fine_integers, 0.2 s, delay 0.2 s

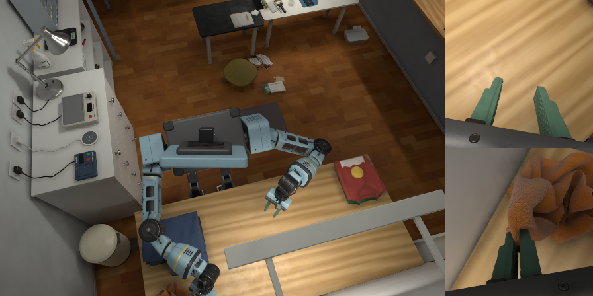R 716 -194 918, 43 -40 -81, -75 -65 -8, 5. L 410 237 958, 33 -38 -87, -76 -65 0, 41. Base. Camera 704 -69 2414, -43 10 -90, 23 97 -1
71554,-19369,91784,25562,-12055,8674,518,40972,23660,95782,25816,-11968,6926,4059,0,0,0

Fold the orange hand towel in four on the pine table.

70663,-18236,97691,25723,-11115,9214,637,40978,23670,95790,25817,-11971,6932,4059,8,-13,0
